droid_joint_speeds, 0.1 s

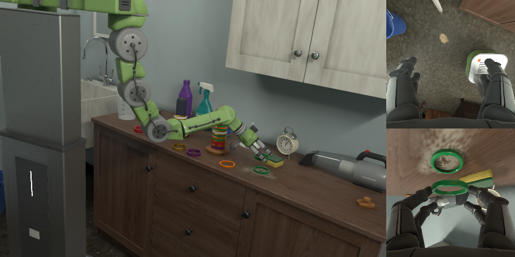R joints 43 9 10 84 146 65 93, 491 -650 84, 39 -66 -64, 86 50 0, 65, tips 18 -41 146, 18 40 146, -18 36 146, -18 -37 146. L joints 45 -14 54 67 52 -137 97, 364 477 59, 0 0 -100, 0 -100 0, 126, tips 18 74 147, 18 -74 147, -18 -74 147, -18 74 147. Torso joints 737. Base. Camera -987 -876 646, 89 34 -31, 39 -92 9

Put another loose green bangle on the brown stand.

[-0.17, -0.09, 0.38, 0.37, -0.33, 0.84, -0.32, 0.51, 0.000, 0.000, 0.000, 0.000, -0.011, 0.001, 0.000, 0.000, 0.000, 0.000, 0.000, 0.000, 0.00, 0.00, 0.00, 0.00, 0.00, 0.00, 0.00, 0.00, 0.000, 0.000, 0.000, 0.000, 0.000, 0.000, 0.000, 0.000, 0.000, 0.000, 0.000, 0.000, 0.000, 0.000, 0.000, 0.00]
